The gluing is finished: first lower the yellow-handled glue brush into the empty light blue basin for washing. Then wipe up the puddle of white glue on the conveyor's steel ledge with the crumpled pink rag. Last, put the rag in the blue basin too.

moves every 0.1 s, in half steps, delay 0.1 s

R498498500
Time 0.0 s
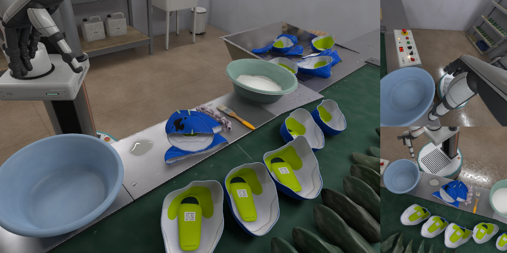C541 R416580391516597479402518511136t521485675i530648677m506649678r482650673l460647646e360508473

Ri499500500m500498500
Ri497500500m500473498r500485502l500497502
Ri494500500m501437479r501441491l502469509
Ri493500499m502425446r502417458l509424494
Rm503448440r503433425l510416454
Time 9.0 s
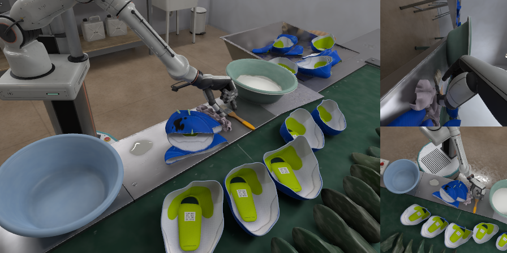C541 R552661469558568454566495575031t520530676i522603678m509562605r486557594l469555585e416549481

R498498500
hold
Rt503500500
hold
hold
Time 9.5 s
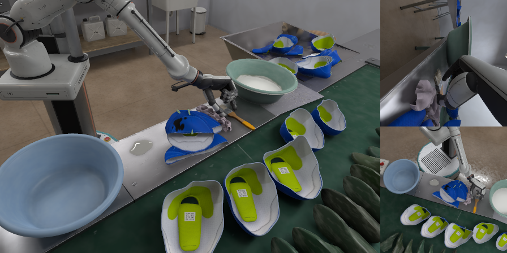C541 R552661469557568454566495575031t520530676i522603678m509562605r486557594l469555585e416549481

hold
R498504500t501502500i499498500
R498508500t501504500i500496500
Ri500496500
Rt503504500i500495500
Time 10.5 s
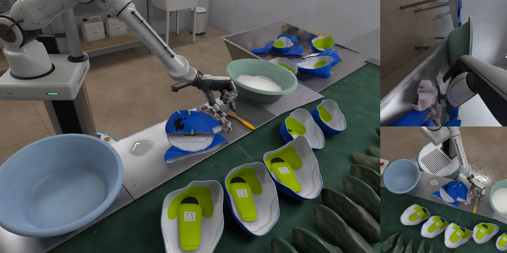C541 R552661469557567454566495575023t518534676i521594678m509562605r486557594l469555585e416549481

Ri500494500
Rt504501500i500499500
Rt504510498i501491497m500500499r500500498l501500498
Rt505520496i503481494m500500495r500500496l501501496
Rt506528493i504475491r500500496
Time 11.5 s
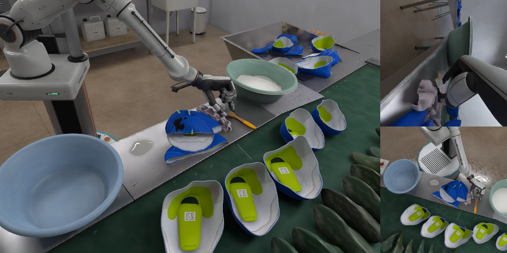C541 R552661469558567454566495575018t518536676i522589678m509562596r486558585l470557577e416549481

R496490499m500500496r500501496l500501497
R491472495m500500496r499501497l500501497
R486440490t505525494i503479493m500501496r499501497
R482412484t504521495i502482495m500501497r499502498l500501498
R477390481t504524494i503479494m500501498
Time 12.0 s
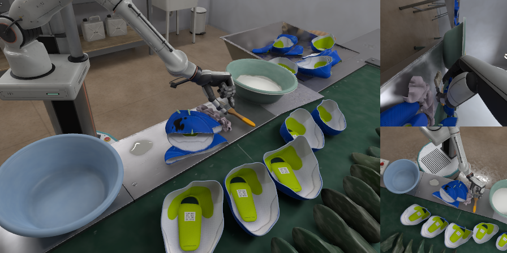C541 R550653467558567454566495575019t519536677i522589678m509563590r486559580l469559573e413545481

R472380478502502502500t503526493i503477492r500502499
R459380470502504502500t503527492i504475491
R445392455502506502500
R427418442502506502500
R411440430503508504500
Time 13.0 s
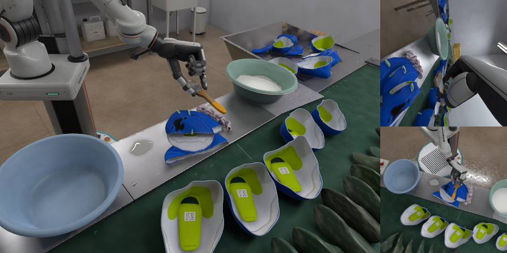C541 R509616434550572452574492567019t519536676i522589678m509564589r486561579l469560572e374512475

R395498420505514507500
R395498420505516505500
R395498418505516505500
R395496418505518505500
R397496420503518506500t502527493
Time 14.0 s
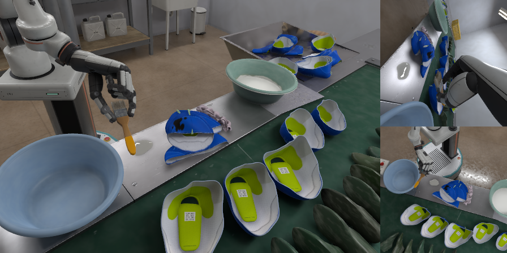C541 R455614392533579448590491542019t518536676i522589678m509564589r486561579l469560572e352506475

R397498420503522504500
R402510421505520503500
R408524426507518505500
R425544442505512503500
R443554456
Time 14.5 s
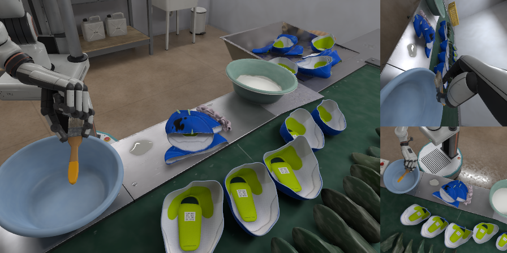C541 R427620370523582447596490526019t518536676i522589678m509564589r486561579l469560572e348507469

R464548473500504502500
R482530486t503525494i503478493
R492514497498502502500t504527493i504476492
R496504501t503521495i503482495
Rt502513497i501489497m500501499r500501499
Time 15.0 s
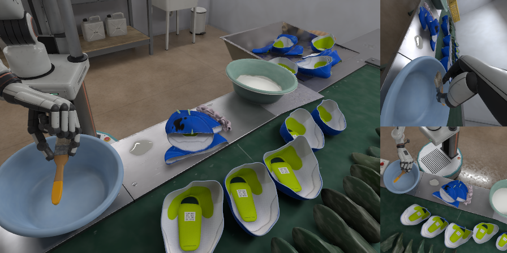C541 R422628366521582447597491525019t518536676i522589678m509564589r486561579l469560572e349509463

Ri501489497
R498500502
R498510502m500500501
R498526500
R498552498
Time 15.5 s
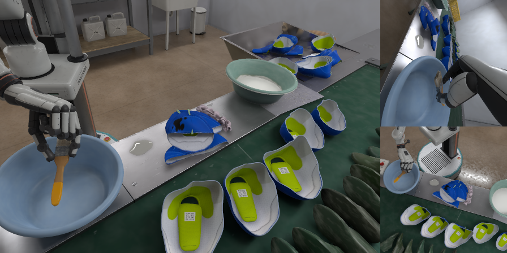C541 R422630366521582447597491524020t518536676i522590678m509565588r486561579l469560572e350509462

R497572496
R496584499t502514497i502487496r499500500
R496584499t502517496i502484495
R496570499t503519496i503482495
R498552500t503522495i503480494
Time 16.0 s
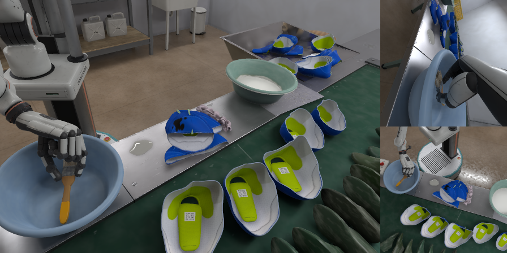C541 R422651365520582447597492524020t518536676i522590678m509564589r485561579l469560572e354516449

R498536502t503525494i504477493
R498524502t502519495i503481494
R498510502t501506499i501494499
R498502502t501499500i499500500
Rt501498500i500501500
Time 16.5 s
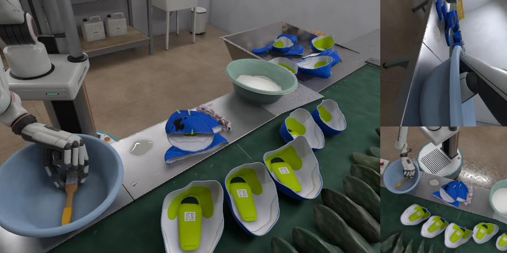C541 R422659365521582447597491524020t517536676i522591678m509565589r485561579l469560572e357520442

Rt501498500i500502500
Rt500498500i500502500
Rt501495500i500507500m500499502r500499502l500499502
Rt502492500i500511500m500498509
Rt502495500m500499508r500497508l501497507
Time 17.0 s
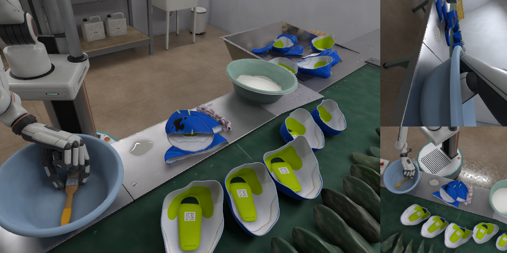C541 R422659365521582447597491524028t518531676i522597678m509564590r485560580l468559573e357520442

Rt503497500m499500509r500498505l502496506
Rm499499508r501496506l501498507
Rt503499501r501498505l501500505
Rt503499501m500500503
Rt504499501m500500502r500500503l501500503
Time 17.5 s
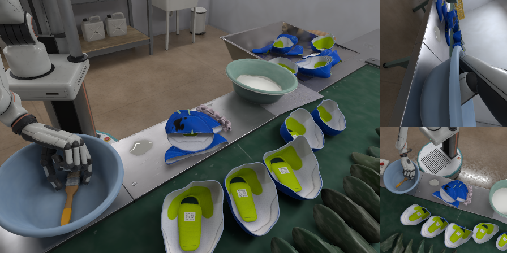C541 R422659365521582447597492524034t520528677i522604679m509562604r487556591l470556583e357520442

Rr499501502
Rt504499500r499501502
Rr500501502
R498498502t504499500
R498488502
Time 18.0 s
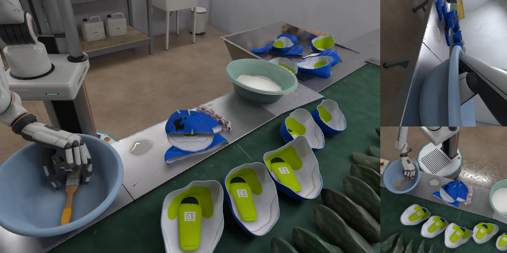C541 R422658365520582447597492524034t521528677i522604679m509561605r486557594l470555585e357520443

R498472502
R500440502t499501500
R503414504500500498500
R507392509497500496500t497501500
R512386512495500495500
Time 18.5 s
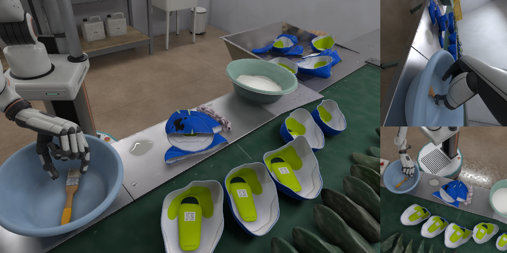C541 R423641366522581446596490525033t522528677i522604679m509561605r486557594l470555585e352513455

R514392516495500493500t499501500
R514410516495500493500
R510438511495502495500
R507460505
R503482504500500498500
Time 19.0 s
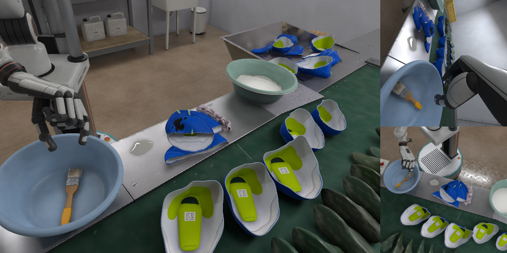C541 R426620369525578442596487524033t521529677i522604679m509561605r486557594l470555585e348507468

hold
hold
Ri499500500
Rt500495501i500506501m500500506
R498498500t500482502i502518502m499505529
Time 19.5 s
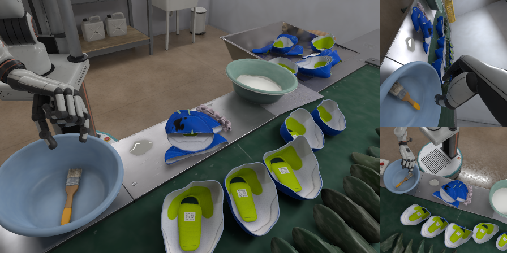C541 R427619369525578442596486524035t521528677i522606679m509561607r486557594l470555585e348507470

Rt500472502i506532501m497535559
Rt500464498i507534498m499568562
Rt500474496i509521496m502577536
Ri506510497
Rm502522500
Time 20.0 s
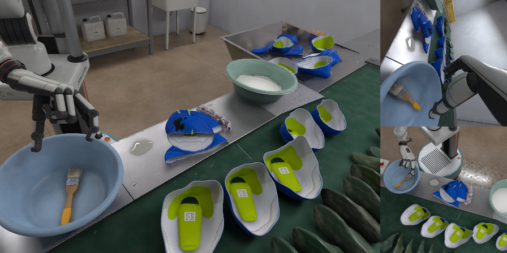C541 R427619369525578442596486524132t521487676i531643679m508637679r486557594l470555585e348507470

Rm500507499
hold
hold
hold
hold
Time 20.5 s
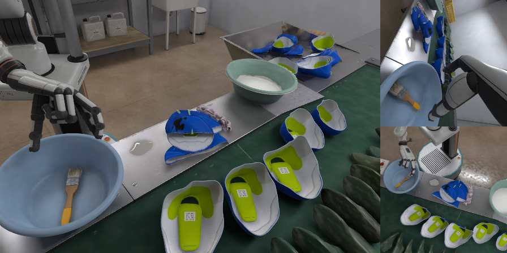C541 R427619369525578442596486524136t521485675i533644678m509649678r486557594l470555585e348507470

hold
R507498509500498498500t500508501i501499499m500495500
R519498521497498496500t500514501i501494499m500490500
R538498539495498495500t500515501i501493499m500487500
R555496557495496495500t500512500i500495498m500487500
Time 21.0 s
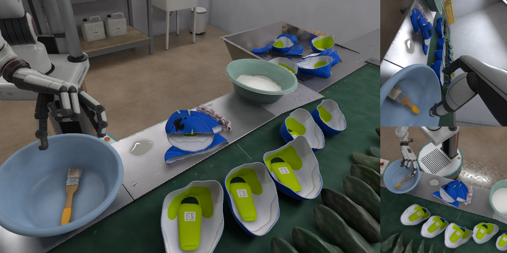C541 R430619372527577442596485525122t521496677i533638679m509641677r486557594l470555585e348506470

R573496572493494493500t500513500i500492499m500487500
R587496582491492491500t500513500i500488500m500487500
R589496586493492493500t500513500i500487500m500488500
R592496590493490493500t500511500i500487500m500488500
R592496588491490493500t500509500i500488500m500488500
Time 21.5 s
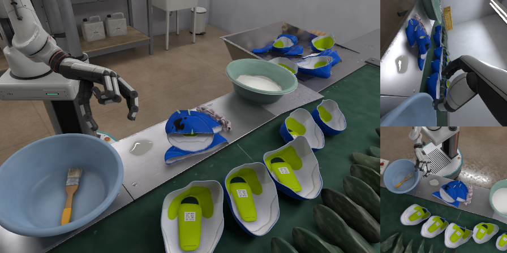C541 R456617395535570438593482532079t521518677i533619678m509618678r486557594l470555585e351505477

R589496586493490495500t500509500i500488500m500488500
R594496589493488495500t500502500i500494500m500495500
R591494586493490495500t500504500i500497500m500498500r500500499l500500499
R593494585495490497500t500499500i500498500m500499500r499500500
R596494587495490497500t500503500i500495500m500496500
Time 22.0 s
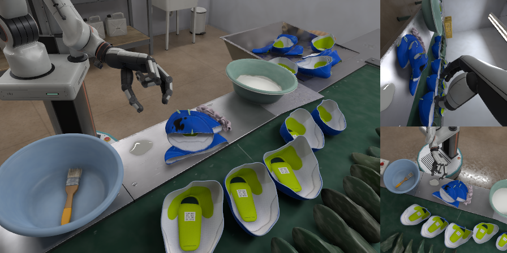C541 R480617416541566437590482540062t521525677i533609678m508608678r486557593l470555584e357506479

R596494587495492497500t500505500i500497500m500498500
R594494587497494496500t501516498i500493499m500494499r500501497l501501497
R594492587497494496500t500501500i500499500m501500500r501500500l501500500
R596494587498494498500t500497500m501500500r500500501
R593496583500494498500m500501501r500500502l500499502
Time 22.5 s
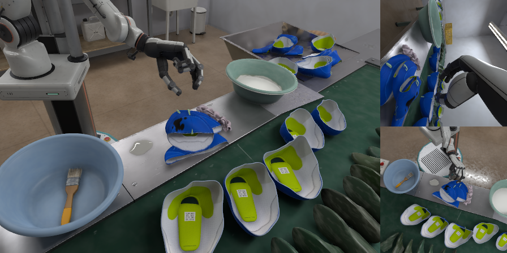C541 R509616443545563437588483545051t521531676i533603678m509604677r486557593l470556584e373511483

R595502583502494498500l500500501
R588522578
R579542569502496498500
R565558555
R546558538
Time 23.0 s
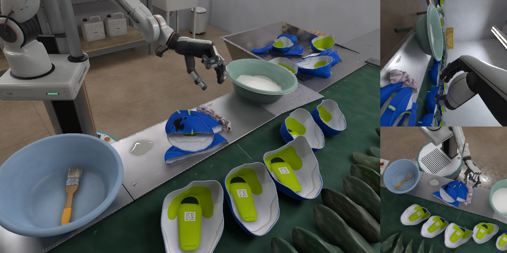C541 R532625463546564439587484547053t521529676i533604678m509604678r486557594l470555585e392521488

R530544524
R518528516
R507510505
R500502498
hold
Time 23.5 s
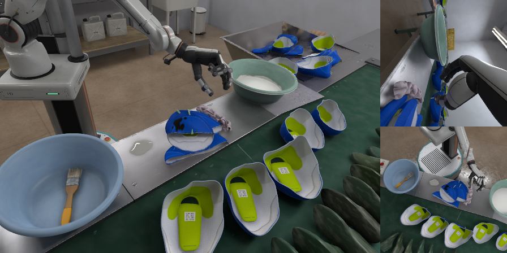C541 R536632467547564439586483548053t521529676i533604678m509604678r486557594l470555585e398526489

hold
hold
hold
hold
R500498498
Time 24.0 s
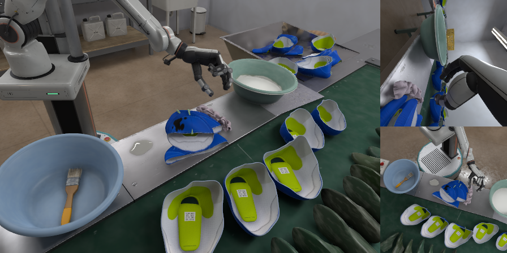C541 R536632467547564439586482548053t521529676i533604678m509604678r486557594l470555585e398526489

hold
hold
hold
R500508498
R501522496
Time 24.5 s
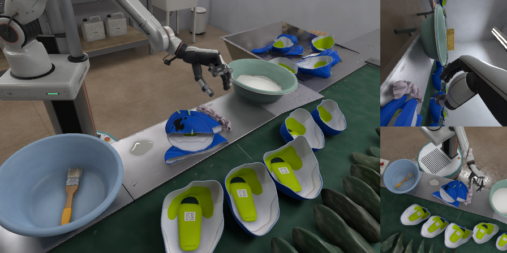C541 R537633466547564439586482548053t521529676i533604678m509604678r486557594l470555585e399527489

R503542493502500502500
R505558491
R506568489
R507570491500498500500
R505558495
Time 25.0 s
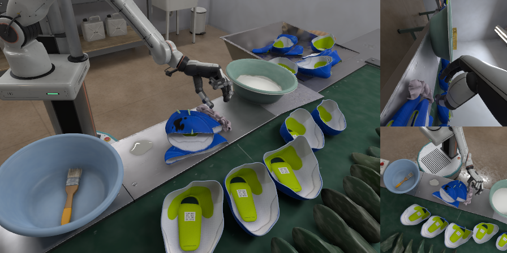C541 R538648464546565440586483548053t521529676i533604678m509604678r486557594l470555585e405533488

R502548498
R498536498
R498526498502500500500t500502500i500498500m500497500
R500514500t500508500i500492500m500491500
R500506502t500511500i500488500m500488500
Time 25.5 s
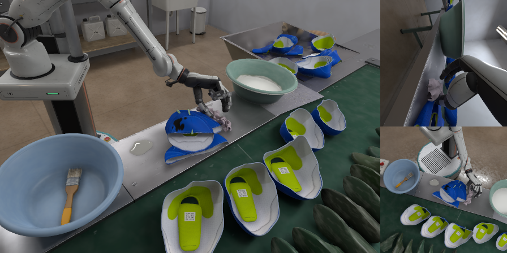C541 R539659464546566440586483548047t521532676i533601678m509600678r486557594l470555585e412542487

R501502504t500510500i500488500m500488500
R501502504t500510500i500488500m500488500
R500498502t500509500i500488500m500489500
R500498502t500509500i500494500m500494500
Rt500501500i500498499m500499499
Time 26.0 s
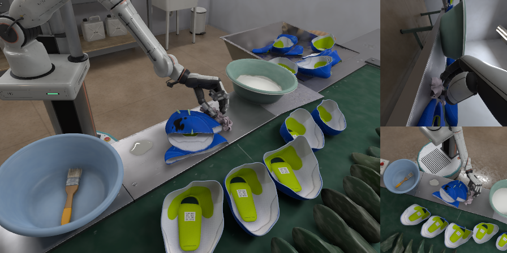C541 R540659464547565440586482548014t521547676i534583678m509582678r486557594l470555585e412542487

R498500500t501507498i499494498m500494498r500500498l500500498
Rt502515495i499490497m500490496r500500496l501500496
Rt502523492i498486496m499487495r500500496
Rr500500496l501501496
Rt502515494i498491497r500500496l501501496
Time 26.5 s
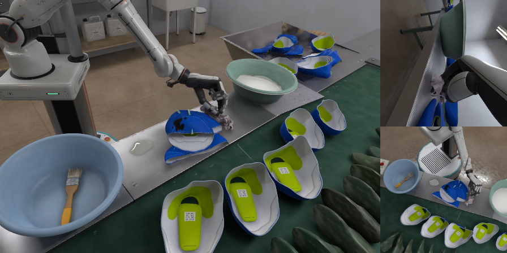C541 R540659465547566441586483548000t522559673i533576677m508570674r486557589l470556580e412542487

Rt502515494i498490496m500496498r500500496
Rt502516494r500501496l500501497
Ri498489496r500501496l500501497
Rm500496498r500501496l500501497
R498492500r499501497l500501497
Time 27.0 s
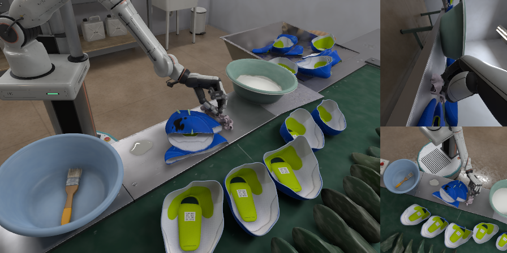C541 R540659465547566441586483548000t522559673i533577677m508570674r486558583l470558575e412542487

R500480500m500495499r499501497
R502456500t502514495i498490497m500496499r499502498l500501498
R502428502t501507498i499493498m500500501r500502498
R503408504t501505499i499494499r500502499l500501499
R505394503r500502499
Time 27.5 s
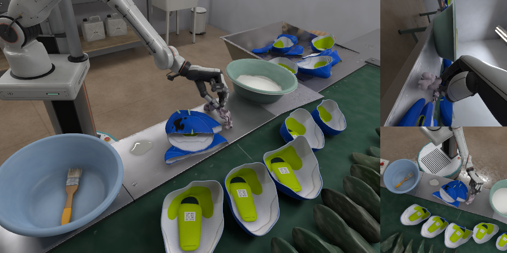C541 R540648465547565441586482548000t522559674i534576677m509570675r486560580l469559572e409537487

R498392500t501509497i498492497m500498499
R487390492502502498500t500506498i498494498m500499500
R462404477503506495500
R431434456505510495500t501509498i498493498m499498500
R408464441505514493500t501512496i498492497m499496498
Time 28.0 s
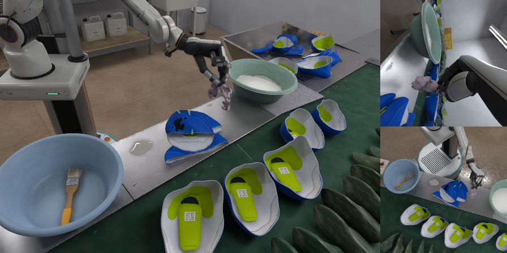C541 R533619460546565440587479545000t522558675i533575678m509570676r486561579l469560572e390520487

R397488432505514493500t502515495i498490496m500495497
R391502429507516495500t502517494i498488496m500494497
R390504427507516495500t502520493i497487495m500493497
R390504427509516495500t502521492i496486495m499493497
R391504429509516495500
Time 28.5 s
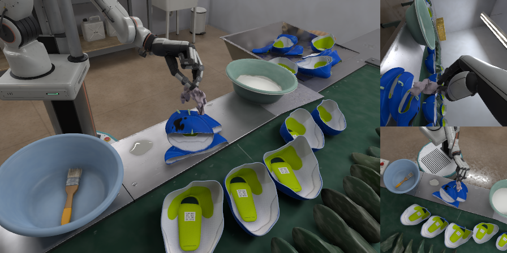C541 R504617442544567440590469531000t522559675i534575678m509568675r486561579l469560572e372510484

R391504429509518495500t502522491i496485494m499492496
R388504427511518492500
R391510429513518492500
R395518434513516492500
R398530436513508492500
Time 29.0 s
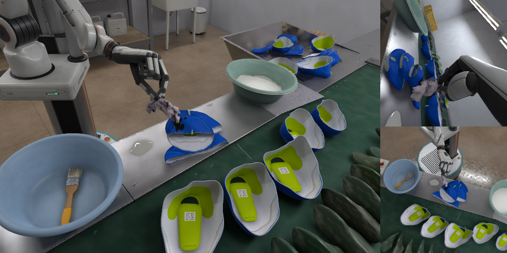C541 R478619425541570442590460516000t522558675i534575678m509568675r486561579l469560572e359506482

R403546443513496490500
R412556452512490488500
R425558460513486490500
R439550470513486492500
R459532482509490495500
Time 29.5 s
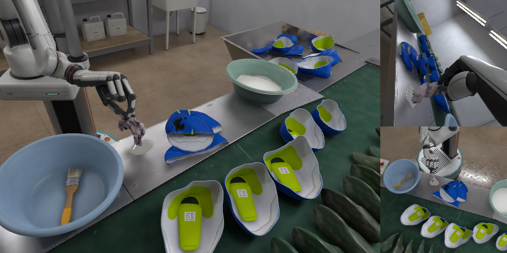C541 R455631413552571454584449517000t522558675i534575678m509568675r486561579l469560572e359508471

R476518491506494497500
R490508497502498500500t502519493i497487495m499494497
Rt501512496i498490497m500497499
Rt500508498i498492498m500499500
Rt500509497
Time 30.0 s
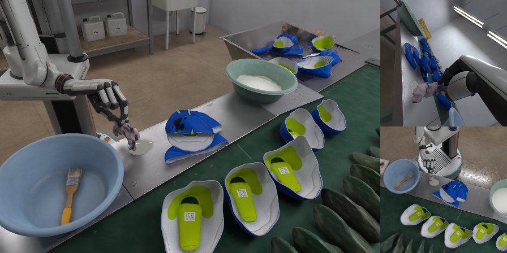C541 R451635411556572458583447519000t522557676i535574679m509568676r486561579l469560572e360511463

Rm500498499
Rt501511497i498492497
hold
hold
Rm499497499
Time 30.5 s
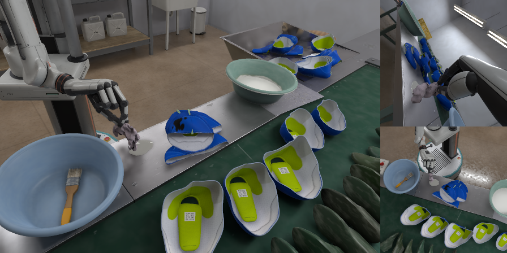C541 R451635411556572458583447518000t522557676i535574679m509568676r486561579l469560572e360511463

hold
hold
R502506502500504498500
R510514501499508496500
R518526501499514494500t500512496i497491497
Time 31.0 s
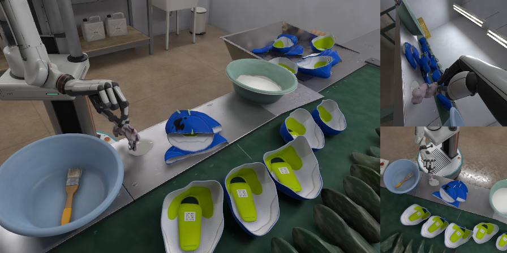C541 R452636411555571457583446517000t522557676i535574679m508568676r486561579l469560572e361511463

R524534500497518492500
R527540502497520492500t501515495i497489496m500495498
R528540500497522492500t501518493i497488495m500494497
R531542502497520490500t501520492i496487495m500493496
R533542501497518490500t502523491i495486494m499492495
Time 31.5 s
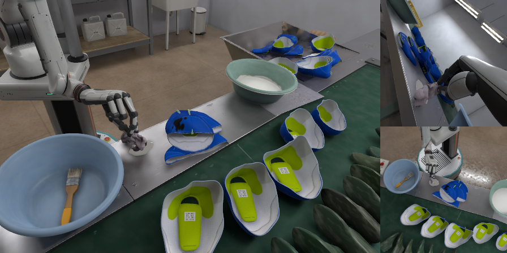C541 R460647411551567446580440502000t522558676i535574679m509567676r486561579l469560572e380522456

R536542501499512490500t502525490i495484494m499491495
R540540500499508490500
R540536500499506492500
R536534501499504494500t502526490
R526526500
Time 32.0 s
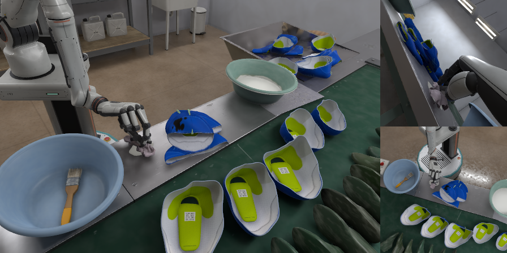C541 R470657410551563441576435496000t522557676i535574679m510567676r486561579l469560572e394533454

R516516500500500498500t501523491i496486494m498493496
R506512499t502525490i495484494m498491495
R502512500
Rm498490495
hold
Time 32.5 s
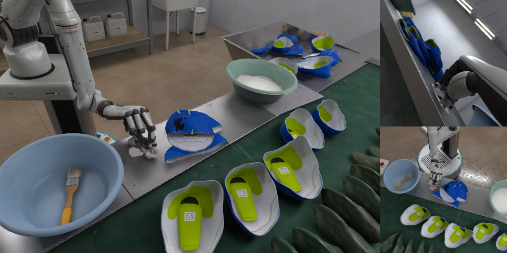C541 R473659410552561440575433496000t522559676i534574679m510568676r486561579l469560572e398538454

hold
R500510502
R501508506
R499508510
R500508514
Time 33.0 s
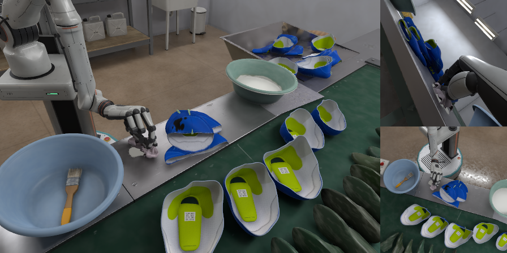C541 R474659410552561440575433496000t521559676i534575680m509568677r486561579l469560572e399538455

R498508514
R498508516
R498508516
R496508517
R494508517
